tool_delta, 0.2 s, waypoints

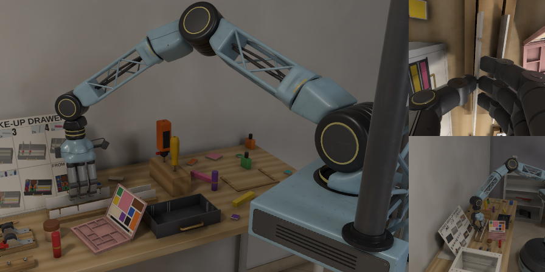R -368 714 1350, 4 100 -8, 46 -9 -88, 0, tips 0 -11 176, 30 10 178, 0 10 178, -30 10 178. Base. Camera 782, 1 36 93, 100 -3 0

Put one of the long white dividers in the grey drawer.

R503507451499500504500t500511495i500494498m500495498r500494498 B500500500
